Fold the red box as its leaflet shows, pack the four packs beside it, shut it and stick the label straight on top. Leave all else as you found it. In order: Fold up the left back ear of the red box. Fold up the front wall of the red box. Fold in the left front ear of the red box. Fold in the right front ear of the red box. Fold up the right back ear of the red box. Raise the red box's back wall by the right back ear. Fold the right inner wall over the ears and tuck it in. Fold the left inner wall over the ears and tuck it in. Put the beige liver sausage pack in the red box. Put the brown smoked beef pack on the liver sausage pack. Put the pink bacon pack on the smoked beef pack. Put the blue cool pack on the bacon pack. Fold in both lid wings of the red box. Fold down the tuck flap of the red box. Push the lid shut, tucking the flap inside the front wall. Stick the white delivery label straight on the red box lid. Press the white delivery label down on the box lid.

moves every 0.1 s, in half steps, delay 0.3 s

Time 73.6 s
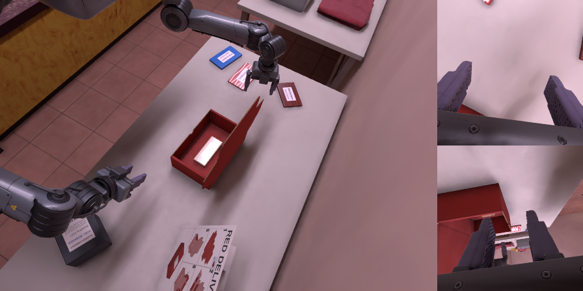C562 R453697325536571561414499551042e365620306 L564710430499600500600501495094e484649456

L571506537500482498500
L523502512
hold
L498500496502500500500
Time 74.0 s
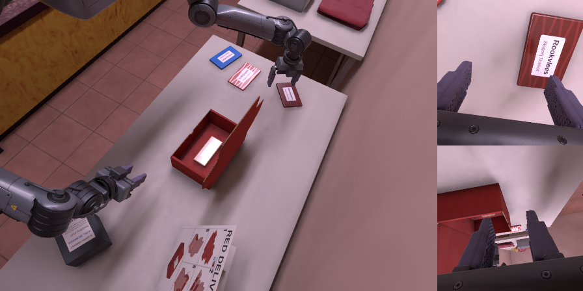C562 R453697325536571561414499551042e365620306 L589713442500600500599500516094e504644459

L502498500
B500501500
B501509500
B502523500
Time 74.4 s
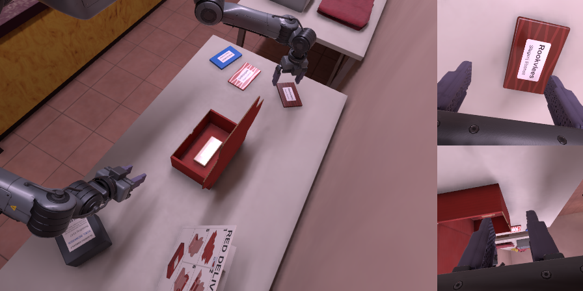C562 R453697325536571561414499551042e365620306 L590713443500600500598500517094e504644459

R506502506500500498500 B502533500
B502533500
B502521500
R497498492
